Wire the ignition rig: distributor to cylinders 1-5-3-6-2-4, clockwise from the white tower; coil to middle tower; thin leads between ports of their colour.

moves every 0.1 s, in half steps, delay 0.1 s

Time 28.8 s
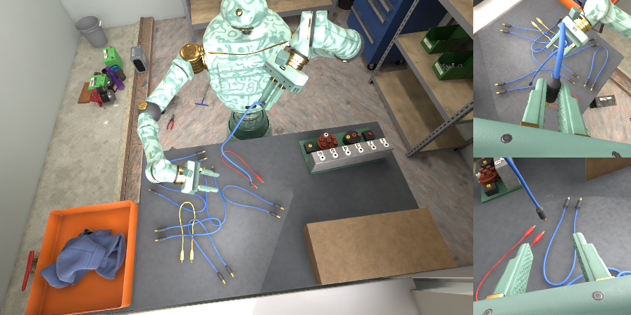C563 R468709331585553499498500400050e397687400 L508634360447576461440500580014e582637418

R520508503500500500540
R542520505500500500540
R564532505500500500540
R581538504500500500523
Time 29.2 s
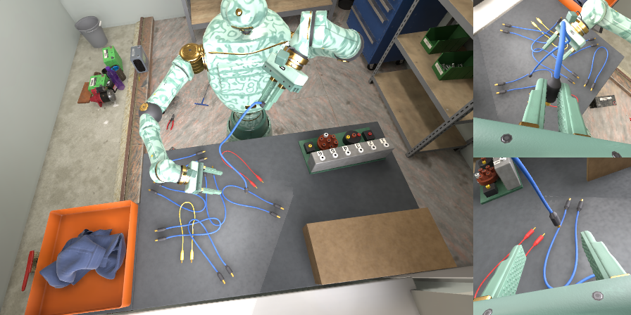C563 R472711331585553499499500400083e399688400 L508634360448576461440500580014e582637418

R597538505
R603536506
R601532503
R593528502
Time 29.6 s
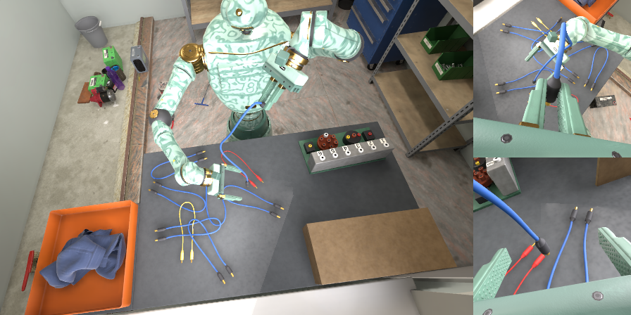C563 R493719332585553499499500400106e408693395 L508634360448576461440500580014e582636418

R577522501498500500500e551504485
R557514500e541500489
R536506500 L500498502
R522504502
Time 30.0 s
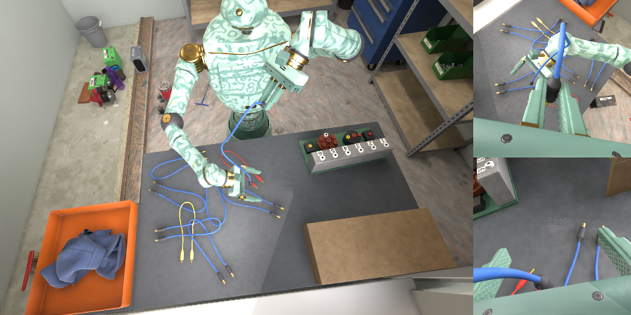C563 R510724332585553499499500400106e420695392 L508634360448576461440500580014e582636418

hold
R502500500
hold
hold
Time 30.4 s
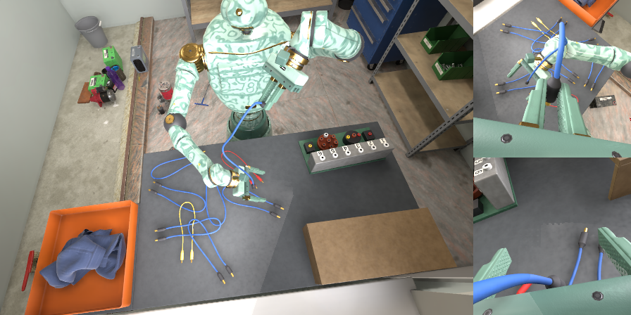C563 R513725332585553499499500400106e422696391 L508634360447576461440500580014e582636418

hold
hold
hold
hold
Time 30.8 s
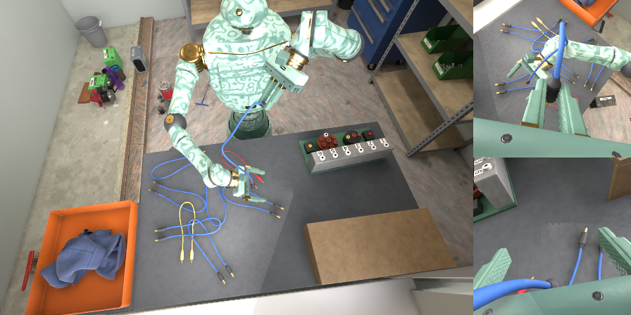C563 R513725332585553499499500400106e422696391 L508634360447576461440500580014e582636418

hold
hold
R500498502500500500460
R496498501500500500460
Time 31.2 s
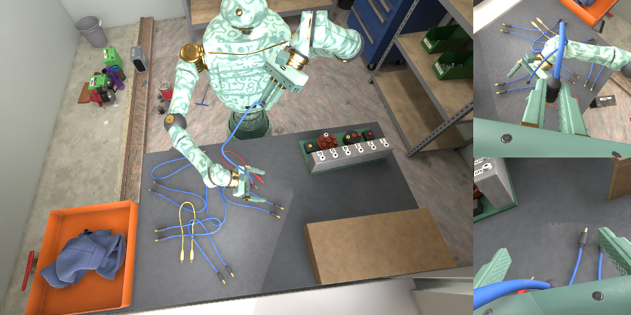C563 R513725332585553499499500400106e422696391 L508634360447576461440500580014e582636418

R494498501500500502460
R492498501500500500474
R492498501
R492498501
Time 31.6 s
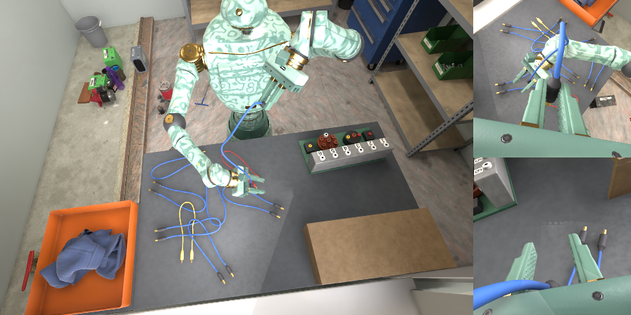C563 R512725332585553499499500400040e422695392 L508634360447576461440500580014e582636418

R491498503
R491498503
R492500501
R492500501
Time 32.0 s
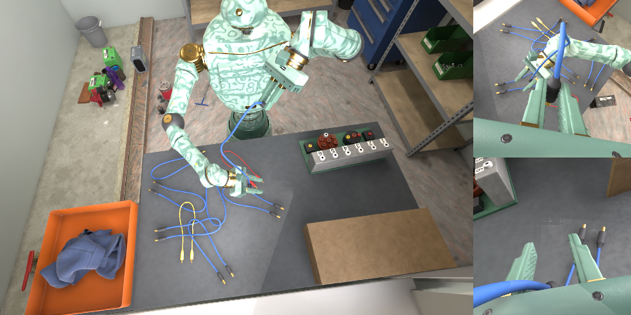C563 R510725332585553499499500400040e420695392 L508634360447576461440500580014e582636418

R491498503
R493498503
R492498501
R492500501
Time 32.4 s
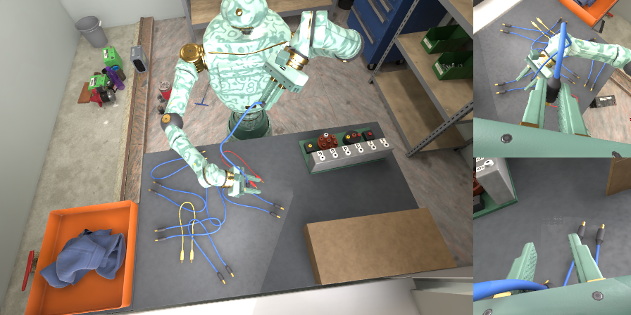C563 R508725332585553499499500400040e419696392 L508634360447576461440500580014e582636418

R492500501
R491498503
R491498503
R487500502
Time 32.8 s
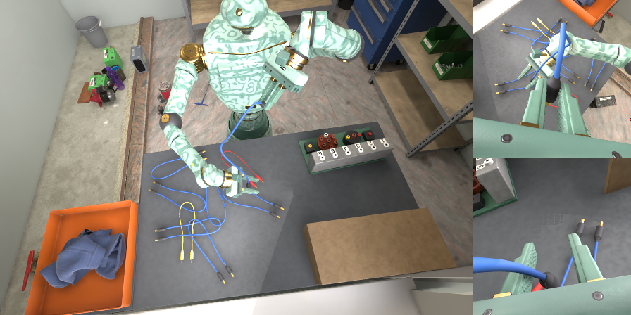C563 R506725332585553499499500400040e417696393 L508634360447576461440500580014e582636418

R484500501
R475498502
R469498503
R469498503
